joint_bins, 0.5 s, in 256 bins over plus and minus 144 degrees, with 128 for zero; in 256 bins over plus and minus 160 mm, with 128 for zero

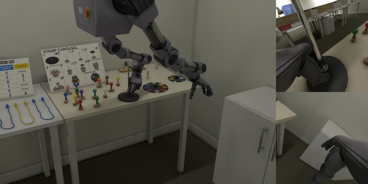R joints 33 -16 36 152 35 -157, 604 17 890, 0 0 -100, 100 0 0, 96, tips 15 -12 123, 26 105 124, 5 106 125, -16 106 122, -40 102 103. L joints 19 15 47 38 -103 -116, 311 357 843, -34 12 -93, 34 94 0, 32, tips 16 -23 124, 23 -70 125, 5 -70 125, -12 -42 58, -27 -39 52. Torso joints 668. Base. Camera -495 -1166 1608, 45 79 -41, 87 -49 1

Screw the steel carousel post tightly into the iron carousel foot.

128 128 128 128 128 128 255 128 128 128 128 128 128 128 128 128 128 128 128 128 128 128 117 136 141 152 141 156 86 127 128 128 128 128 128 128 128 128 128 129 132 128 129 131 128 128 128 128
